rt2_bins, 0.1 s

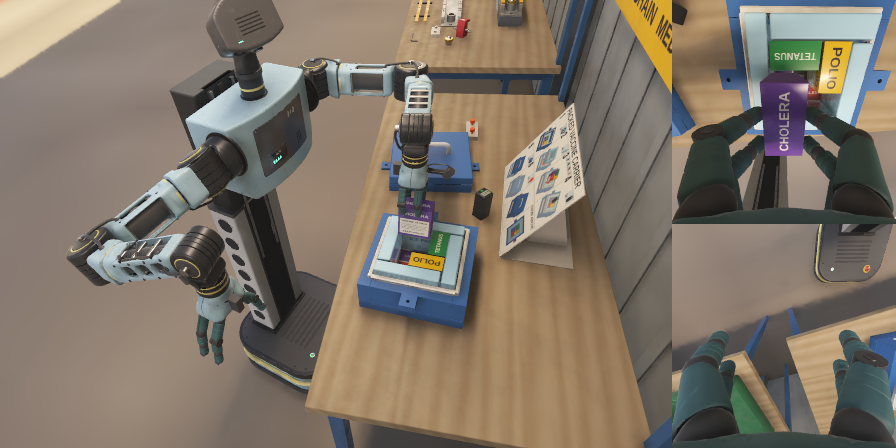R 306 -467 262, 0 0 -100, 0 100 0, 112, tips 19 -66 131, 19 66 131, -19 66 131, -19 -66 131. L 469 32 236, 0 0 -100, 21 -98 0, 38, tips 19 27 131, 19 -27 131, -19 -27 131, -19 27 131. Base. Camera 783 -736 991, -42 58 -70, 86 51 -10

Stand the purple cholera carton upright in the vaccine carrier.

0 128 128 128 128 128 128 0 128 128 128 128 128 128 128 128 128 128 128 128 128 128 126 128 128 128 201 128 128 128 128 128 128 128 128 128 128 128 128 128 128 128
